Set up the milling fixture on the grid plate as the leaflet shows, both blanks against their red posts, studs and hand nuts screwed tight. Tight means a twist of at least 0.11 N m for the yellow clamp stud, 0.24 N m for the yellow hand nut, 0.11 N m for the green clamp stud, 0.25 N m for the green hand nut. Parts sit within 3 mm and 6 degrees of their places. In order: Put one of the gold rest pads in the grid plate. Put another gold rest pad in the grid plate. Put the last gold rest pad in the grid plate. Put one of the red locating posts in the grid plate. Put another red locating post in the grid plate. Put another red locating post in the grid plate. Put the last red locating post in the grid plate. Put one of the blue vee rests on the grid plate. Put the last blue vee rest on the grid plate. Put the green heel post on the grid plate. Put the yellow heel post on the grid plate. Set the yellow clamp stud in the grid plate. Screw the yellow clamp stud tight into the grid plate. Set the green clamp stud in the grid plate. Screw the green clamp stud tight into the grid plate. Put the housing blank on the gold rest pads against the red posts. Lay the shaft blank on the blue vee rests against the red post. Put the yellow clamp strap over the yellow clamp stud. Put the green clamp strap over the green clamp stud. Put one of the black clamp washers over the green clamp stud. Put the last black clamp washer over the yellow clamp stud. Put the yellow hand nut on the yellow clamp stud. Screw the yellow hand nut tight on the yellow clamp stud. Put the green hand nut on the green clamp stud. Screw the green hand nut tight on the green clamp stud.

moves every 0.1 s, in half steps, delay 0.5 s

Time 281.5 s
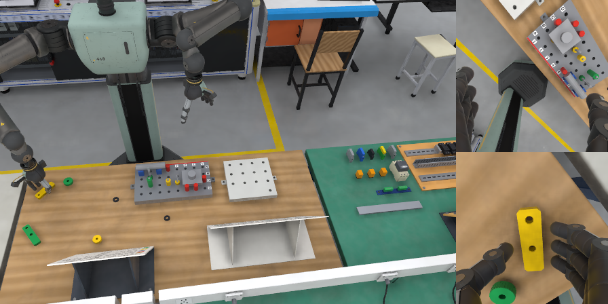C550 R310834479499600501414499552043t500469645i523529647m500530647r477530647e270718522 L477753525500600500442500419126t500576645i523426647m500426647r477426647e517674586

Rt500524488i500487495m500489495r500488495
Rt500523489
R498498502t500524489i500485495m500486495r500486495
R498484502
R498468502
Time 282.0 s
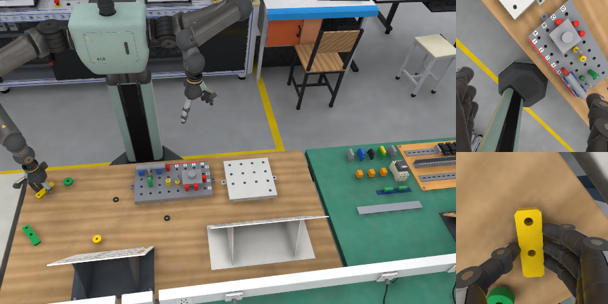C550 R310836479500600500414500552024t500478646i523520647m500520647r477520647e269721522 L477754526500600500442500419126t500576645i523426647m500426647r477426647e516674586

R500460502500504498500
R500464502500508498500
R502478502500520500500
R502490502500532500500
R500498502500536500500
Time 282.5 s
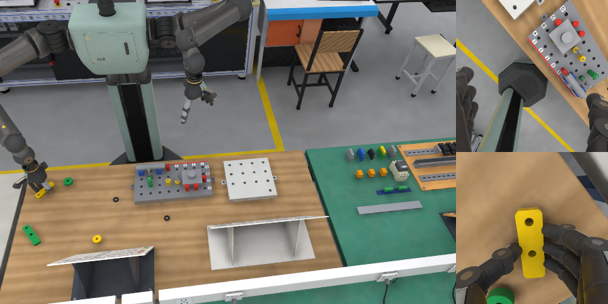C550 R310836479499600501414499552022t500480644i523519646m500519646r477520646e269721523 L477754525500600500442500419126t500576645i523426647m500426647r477426647e516674587

R498498502500538500500
R498498502500538500500
R500496502500538500500
R502496502500538500500
R500498502500536500500e506500494
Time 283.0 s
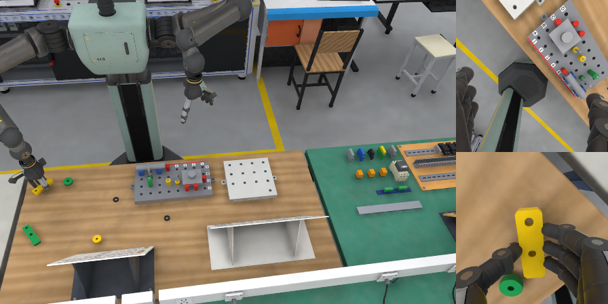C550 R310829479500600501423500564022t500480644i523519646m500519646r477520646e267719524 L477753525500600500442500419126t500576645i523426647m500426647r477426647e516674587

R500498502500522500500
hold
hold
hold
B501500504
